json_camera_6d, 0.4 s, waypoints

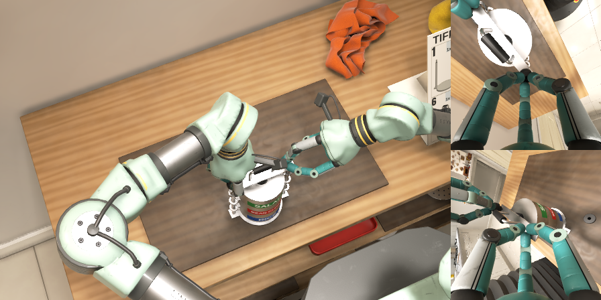R 135 22 1103, -79 36 49, 59 28 76, 3, tips 0 -10 147, 8 4 146, -9 5 146. L 14 59 1065, 3 44 90, 28 86 -43, 7, tips 0 12 148, 10 -5 148, -9 -7 147. Base. Camera 1205, -3 -43 -90
{"right": {"position": [0.135, 0.022, 1.103], "rotation": [-0.135, -0.891, 0.433, 0.594, 0.277, 0.755], "gripper": 0.003, "thumb": [0.000, -0.010, 0.147], "index": [0.008, 0.004, 0.146], "middle": [-0.009, 0.005, 0.146]}, "left": {"position": [0.014, 0.059, 1.065], "rotation": [0.960, -0.263, 0.096, 0.278, 0.858, -0.431], "gripper": 0.007, "thumb": [0.000, 0.012, 0.148], "index": [0.010, -0.005, 0.148], "middle": [-0.009, -0.007, 0.147]}, "base": [0.000, 0.000, 0.000]}

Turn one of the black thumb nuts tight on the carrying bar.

{"right": {"position": [0.135, 0.022, 1.103], "rotation": [-0.134, -0.892, 0.432, 0.593, 0.277, 0.756], "gripper": 0.000, "thumb": [0.000, -0.009, 0.147], "index": [0.001, 0.004, 0.144], "middle": [0.000, 0.004, 0.142]}, "left": {"position": [0.014, 0.058, 1.062], "rotation": [0.323, -0.853, 0.409, 0.946, 0.279, -0.167], "gripper": 0.004, "thumb": [0.000, 0.010, 0.147], "index": [0.009, -0.004, 0.147], "middle": [-0.009, -0.005, 0.146]}, "base": [0.000, 0.000, 0.000]}
